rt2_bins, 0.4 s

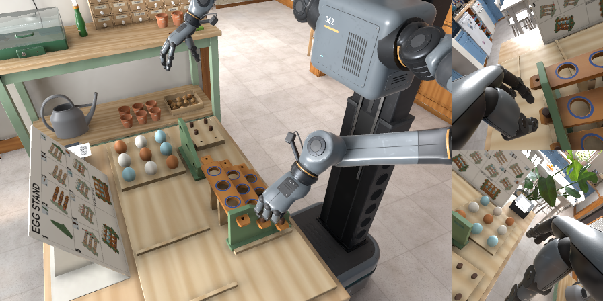R 470 -415 289, 0 0 -100, 100 0 0, 96, tips 17 -13 122, 29 106 123, 6 107 125, -18 107 121. L 497 226 149, -2 -19 -98, -98 -19 5, 11, tips 15 -27 123, 25 -67 124, 6 -43 70, -13 -41 61. Base. Camera 840 681 812, -34 -69 -63, -89 45 -2

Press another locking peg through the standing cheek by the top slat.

0 128 128 128 128 128 128 0 128 128 128 128 128 128 128 128 128 128 128 128 117 69 145 130 128 102 223 129 128 129 128 128 129 128 127 130 128 129 130 128 128 128
